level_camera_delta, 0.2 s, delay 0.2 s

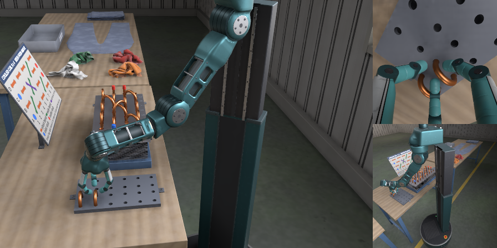R -289 816 1080, -8 99 8, 33 10 -94, 30, tips 0 -23 152, 20 11 153, -20 12 152. Base. Camera 869, 1 46 89, 100 -3 0

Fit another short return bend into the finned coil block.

R501517501499500500499t500500500i499500499m500500500 B500500500
